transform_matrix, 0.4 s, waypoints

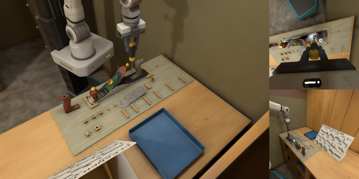R 495 -50 1028, 1 -1 -100, 43 90 0, 31. Camera 893 -594 1510, -38 54 -75, 81 58 1
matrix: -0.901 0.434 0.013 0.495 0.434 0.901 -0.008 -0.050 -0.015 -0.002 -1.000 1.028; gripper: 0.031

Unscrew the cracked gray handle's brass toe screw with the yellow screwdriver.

matrix: -0.928 0.371 0.002 0.497 0.371 0.928 0.000 -0.052 -0.001 0.001 -1.000 1.026; gripper: 0.021
